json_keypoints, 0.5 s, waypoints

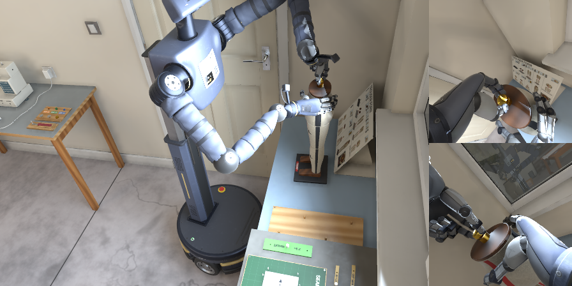R 509 191 481, 4 98 -20, 100 -4 0, 96, tips 15 -23 117, 21 117 118, 4 118 118, -13 118 114, -28 114 95. L 507 209 542, 0 0 -100, -13 -99 0, 20, tips 15 -30 124, 24 -64 125, 6 -65 125, -10 -43 56, -22 -42 51. Base. Camera 831 -1106 1477, -42 61 -68, 88 44 -15
{"right": {"points": [503.9, 73.1, 504.7, 451.0, 193.0, 480.7, 566.9, 188.0, 480.6], "thumb": [15.2, -23.2, 116.6], "index": [21.1, 116.6, 117.8], "middle": [3.6, 117.5, 118.2], "ring": [-12.6, 118.4, 114.4], "little": [-27.7, 113.8, 95.3]}, "left": {"points": [507.7, 209.3, 661.8, 504.9, 189.7, 541.8, 510.1, 229.0, 541.8], "thumb": [15.3, -29.9, 123.7], "index": [24.3, -64.1, 124.9], "middle": [6.0, -65.0, 124.9], "ring": [-9.9, -43.4, 55.9], "little": [-22.1, -41.8, 51.2]}, "base": [0.0, 0.0, 0.000]}

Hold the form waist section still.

{"right": {"points": [504.2, 73.7, 504.5, 451.4, 193.7, 480.4, 567.3, 188.6, 480.3], "thumb": [15.1, -23.3, 116.5], "index": [21.0, 116.7, 117.3], "middle": [3.6, 117.6, 118.1], "ring": [-12.5, 118.0, 114.8], "little": [-27.9, 114.9, 94.2]}, "left": {"points": [506.5, 210.6, 660.6, 494.5, 206.1, 540.6, 518.2, 214.3, 540.6], "thumb": [18.4, -57.8, 112.6], "index": [21.8, -49.4, 120.0], "middle": [5.6, -50.4, 119.0], "ring": [-10.4, -42.9, 55.8], "little": [-21.7, -41.8, 51.4]}}
